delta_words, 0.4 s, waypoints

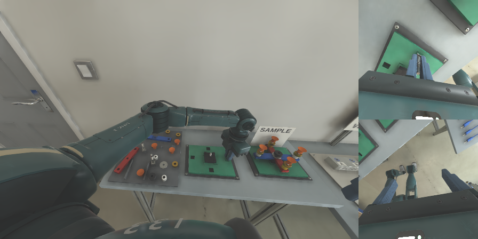R 380 246 70, 0 100 0, 91 0 -42, 110. L 223 460 331, 0 100 1, 29 1 -96, 9. Base. Camera 504, 0 61 80, 100 0 0

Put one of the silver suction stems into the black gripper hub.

R right 0 L right 0 tipaway 0 open 14 B500500500
